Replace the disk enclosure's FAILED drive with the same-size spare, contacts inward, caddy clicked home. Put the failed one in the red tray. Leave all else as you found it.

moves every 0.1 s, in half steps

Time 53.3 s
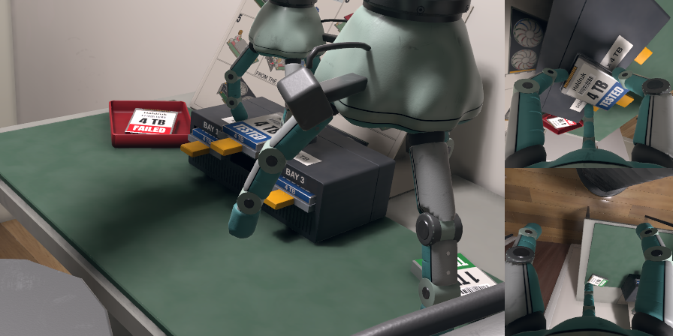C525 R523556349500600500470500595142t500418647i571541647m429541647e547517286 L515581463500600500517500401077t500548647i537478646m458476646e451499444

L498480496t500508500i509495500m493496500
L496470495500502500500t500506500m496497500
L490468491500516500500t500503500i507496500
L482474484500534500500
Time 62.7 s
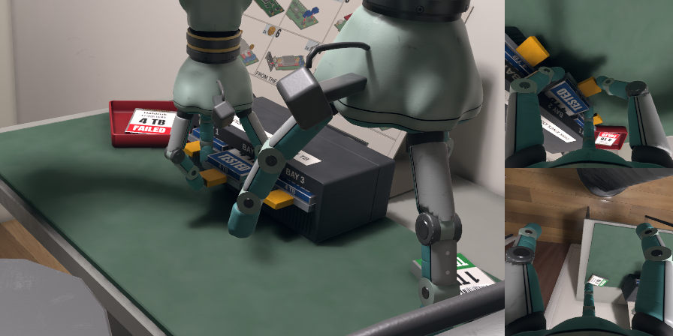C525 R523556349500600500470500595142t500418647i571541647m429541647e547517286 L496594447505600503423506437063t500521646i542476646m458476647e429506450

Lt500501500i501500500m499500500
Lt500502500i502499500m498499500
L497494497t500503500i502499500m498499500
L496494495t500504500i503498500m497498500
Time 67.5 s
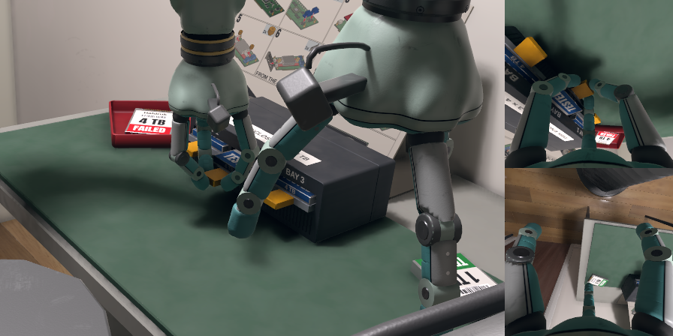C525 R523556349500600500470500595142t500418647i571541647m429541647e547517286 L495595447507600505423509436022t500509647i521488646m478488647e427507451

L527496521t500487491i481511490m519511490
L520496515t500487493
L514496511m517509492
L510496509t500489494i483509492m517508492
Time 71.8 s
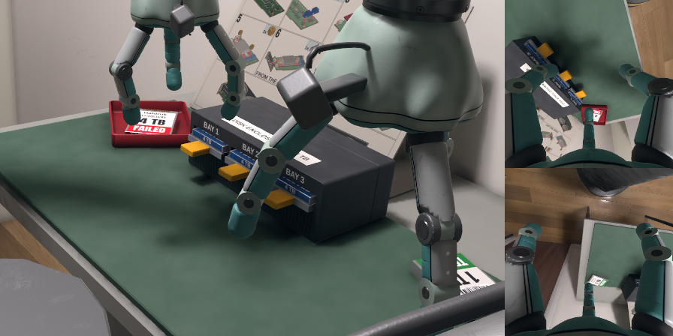C525 R523556349500600500470500595142t500418647i571541647m429541647e547517286 L485568439507600506423509436100t500558646i550470646m450471646e412497444

done
